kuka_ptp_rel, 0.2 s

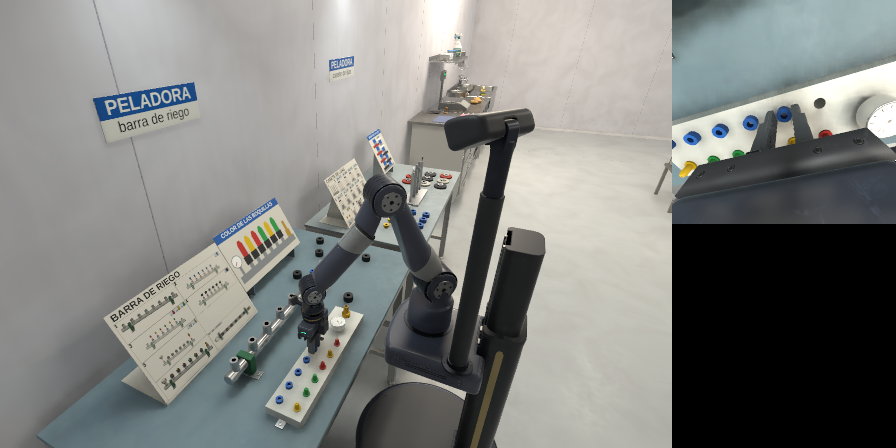R joints -41 36 101 0 42 41, 359 264 44, 1 1 -100, 0 -100 -1, 24. Torso joints 505. Base. Camera -69 985 925, 38 -80 -47, -90 -43 -1

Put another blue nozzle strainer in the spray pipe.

PTP_REL {A1 -0.05, A2 0.13, A3 -0.15, A4 -0.02, A5 0.25, A6 0.08}
GRIP(15.0)
